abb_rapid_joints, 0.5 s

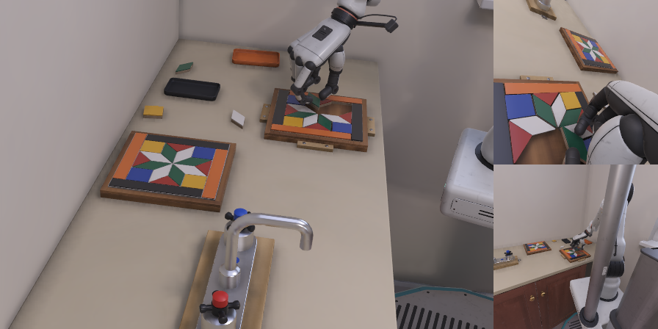R joints 14 9 121 34 58 -122, 530 22 33, 0 0 -100, 52 86 0, 12, tips 24 42 155, 25 88 157, 9 64 89, -14 61 80, -31 59 73. Torso joints 495. Base. Camera 168 1438 768, 29 -79 -54, -92 -39 7
MoveAbsJ [14.0,8.7,121.4,34.0,58.0,-121.6], vmax, fine, tool0;
g_MoveTo 12.3;
Set_thumb [24.5,42.5,155.0];
Set_index [24.8,88.1,156.6];
Set_middle [9.3,64.0,88.8];
Set_ring [-14.0,61.2,79.5];
Set_little [-31.0,59.1,72.5];
Set_torso [494.5];
Set_base [0.0,0.0,0.0];

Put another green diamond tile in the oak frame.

MoveAbsJ [13.6,9.3,121.0,33.4,57.2,-120.0], vmax, fine, tool0;
g_MoveTo 0.0;
Set_thumb [25.5,51.7,151.6];
Set_index [26.0,79.2,152.6];
Set_middle [9.3,63.2,89.5];
Set_ring [-14.2,61.6,79.1];
Set_little [-30.4,59.0,72.6];
Set_base [-0.3,0.1,0.0];
